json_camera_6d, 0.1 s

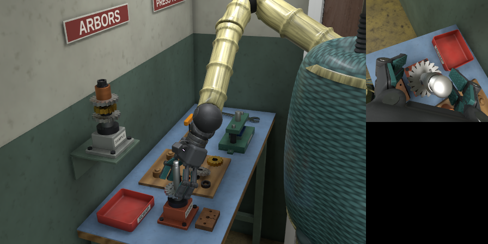R -26 194 1135, -42 89 17, -46 -38 80, 96. Camera 774, -3 -91 -42
{"arm": {"position": [-0.026, 0.194, 1.135], "rotation": [-0.780, -0.262, -0.569, -0.461, -0.375, 0.804], "gripper": 0.096}}

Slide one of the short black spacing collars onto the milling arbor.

{"arm": {"position": [-0.022, 0.190, 1.136], "rotation": [-0.779, -0.262, -0.569, -0.461, -0.375, 0.804], "gripper": 0.096}}
